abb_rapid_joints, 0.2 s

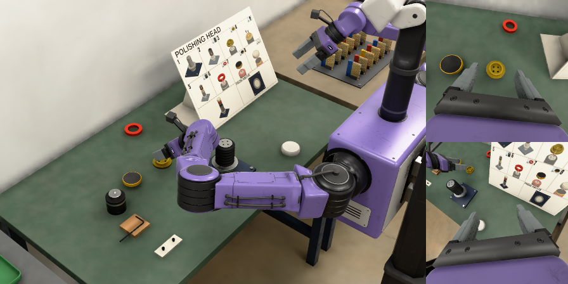R joints 108 95 91 133 83 70 -20, 451 -260 257, 54 46 -71, 64 -77 0, 82. L joints 97 46 67 105 26 56 61, 633 162 77, 73 -11 -68, -15 -99 0, 80. Torso joints 716. Base. Camera -301 1155 1215, 47 -61 -63, -79 -62 1
T_ROB_R: MoveAbsJ [108.1,95.3,90.9,133.2,83.2,70.4,-20.0], vmax, fine, tool0;
T_ROB_R: g_MoveTo 82.3;
T_ROB_L: MoveAbsJ [96.9,46.4,66.7,105.4,25.9,55.9,61.2], vmax, fine, tool0;
T_ROB_L: g_MoveTo 80.0;
Set_torso [716.3];
Set_base [0.0,0.0,0.0];

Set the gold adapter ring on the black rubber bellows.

T_ROB_R: MoveAbsJ [108.1,95.3,90.9,133.2,83.2,70.5,-20.0], vmax, fine, tool0;
T_ROB_L: MoveAbsJ [97.0,48.0,66.6,105.2,28.7,51.5,57.8], vmax, fine, tool0;
Set_base [0.2,0.0,0.0];
